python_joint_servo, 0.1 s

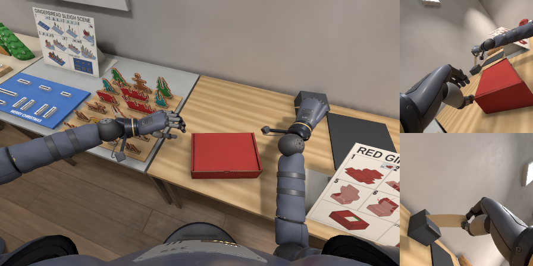R joints 0 0 10 108 108 32 -138, 555 -423 985, 49 -74 -45, 61 -8 79, 0, tips 15 41 124, 17 53 125, 7 45 62, -11 43 56, -22 42 51. L joints 48 57 -78 104 -18 26 74, 468 78 947, 18 -64 -74, -20 72 -67, 30, tips 15 -24 125, 21 -69 125, 4 -69 125, -13 -70 121, -28 -72 109. Torso joints 750. Base. Head 0 56. Camera 121 -1 1450, 57 0 -82, 0 -100 0
right.servo_j([-0.002, 0.007, 0.166, 1.885, 1.878, 0.558, -2.416])
right.gripper.move(0.000)
right.move_thumb(0.015, 0.041, 0.124)
right.move_index(0.017, 0.053, 0.125)
right.move_middle(0.007, 0.045, 0.062)
right.move_ring(-0.011, 0.043, 0.056)
right.move_little(-0.022, 0.042, 0.051)
left.servo_j([0.840, 0.993, -1.358, 1.808, -0.313, 0.453, 1.285])
left.gripper.move(0.030)
left.move_thumb(0.015, -0.024, 0.125)
left.move_index(0.021, -0.069, 0.125)
left.move_middle(0.004, -0.069, 0.125)
left.move_ring(-0.013, -0.070, 0.121)
left.move_little(-0.028, -0.072, 0.109)
torso.move(0.750)
base.move(0.000, 0.000, 0.000)
head.move(0.000, 0.969)

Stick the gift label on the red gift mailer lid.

right.servo_j([-0.073, 0.082, -0.020, 1.973, 1.874, 0.701, -2.371])
right.move_thumb(0.016, 0.047, 0.122)
right.move_index(0.018, 0.045, 0.122)
right.move_ring(-0.011, 0.043, 0.055)
left.servo_j([0.842, 0.994, -1.360, 1.810, -0.314, 0.450, 1.287])
left.move_index(0.021, -0.070, 0.125)
